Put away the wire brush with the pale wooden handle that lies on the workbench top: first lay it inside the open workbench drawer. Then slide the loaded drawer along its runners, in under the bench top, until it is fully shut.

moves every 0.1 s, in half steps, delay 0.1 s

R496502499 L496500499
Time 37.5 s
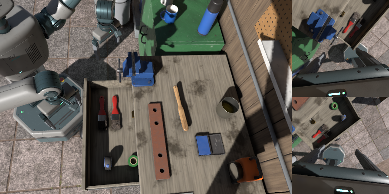C564 R441730334500600500436500423128e360678311 L476742428500600500436500423128e471676512

L498500500
L500500502
L503498507498500498500
L508498512494498497500e490502525
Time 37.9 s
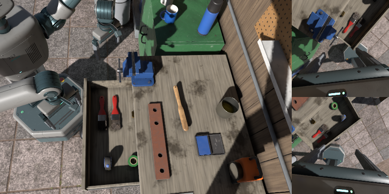C564 R441730334500600500436500423128e360678311 L476742429500600500436500423128e471676512

L513496517493498495500e484502536
L518494523491498494500e478502543
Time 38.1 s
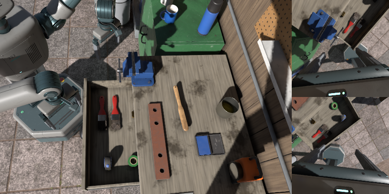C564 R441730334500600500436500423128e360678311 L477742429500600499437500423128e471676514

L522492528491498492500e477506549
L525492533489498492500e474510556
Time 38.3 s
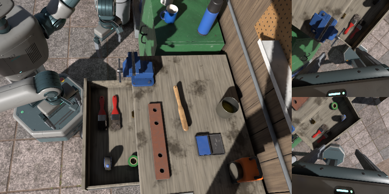C564 R441730334500600500436500423128e360678310 L478741431502600497437499422128e469676517

L528492535488498490500e471514562
L530492540486498489500e468518570
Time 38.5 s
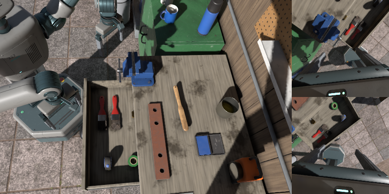C564 R441730334500600500436500423128e360678310 L481740434504600494438497422128e467677521

L531492542484498489500e467524573
L531494544482500489500e464530577
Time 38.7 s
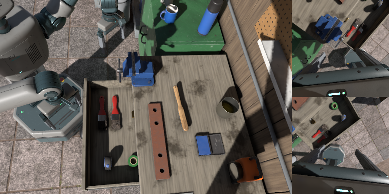C564 R441730334500600500436500423128e360678310 L484740437507599489438496422128e465678527

L531496544482502489500e464534577
L531500544480502488500e466542577
